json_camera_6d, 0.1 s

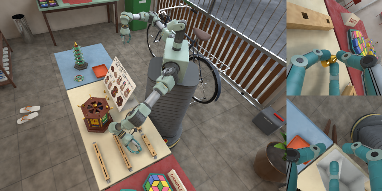R -175 -524 1671, -7 65 76, 70 57 -43, 34, tips 0 -25 146, 21 12 147, -22 12 146. L -30 394 1244, 75 67 -4, 34 -43 -83, 14, tips 0 13 146, 14 -8 146, -13 -8 146. Base. Camera 1241, 7 -65 -76
{"right": {"position": [-0.175, -0.524, 1.671], "rotation": [0.712, -0.500, 0.493, 0.699, 0.574, -0.427], "gripper": 0.034, "thumb": [0.000, -0.025, 0.146], "index": [0.021, 0.012, 0.147], "middle": [-0.022, 0.012, 0.146]}, "left": {"position": [-0.030, 0.394, 1.244], "rotation": [0.572, -0.607, 0.552, 0.343, -0.435, -0.833], "gripper": 0.014, "thumb": [0.000, 0.013, 0.146], "index": [0.014, -0.008, 0.146], "middle": [-0.013, -0.008, 0.146]}, "base": [0.000, 0.000, 0.000]}

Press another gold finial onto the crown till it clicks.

{"right": {"position": [-0.175, -0.524, 1.671], "rotation": [0.712, -0.499, 0.494, 0.699, 0.573, -0.428], "gripper": 0.034, "thumb": [0.000, -0.025, 0.146], "index": [0.021, 0.013, 0.147], "middle": [-0.021, 0.013, 0.146]}, "left": {"position": [-0.031, 0.397, 1.247], "rotation": [0.572, -0.607, 0.552, 0.342, -0.435, -0.833], "gripper": 0.000, "thumb": [0.000, 0.009, 0.145], "index": [0.007, -0.006, 0.143], "middle": [-0.008, -0.005, 0.144]}, "base": [0.000, 0.000, 0.000]}
